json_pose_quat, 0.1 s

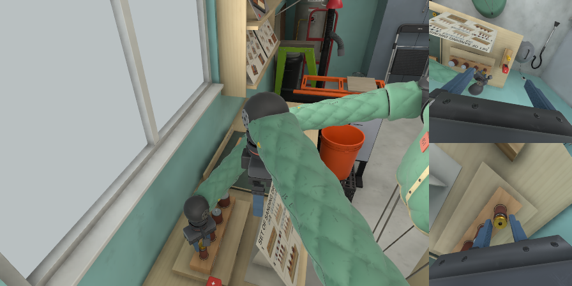R 839 218 144, 0 0 -100, 67 75 0, 37. L 619 318 584, 0 0 -100, 0 100 0, 110. Base. Camera 581 770 1058, 25 -77 -59, -96 -26 -6
{"right": {"position": [0.839, 0.218, 0.144], "rotation": [0.000, 0.356, 0.934, 0.000], "gripper": 0.037}, "left": {"position": [0.619, 0.318, 0.584], "rotation": [0.001, 0.001, -1.000, 0.000], "gripper": 0.110}, "base": [0.000, 0.000, 0.000]}

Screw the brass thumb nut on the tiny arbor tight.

{"right": {"position": [0.839, 0.218, 0.145], "rotation": [0.000, 0.154, 0.988, -0.001]}}
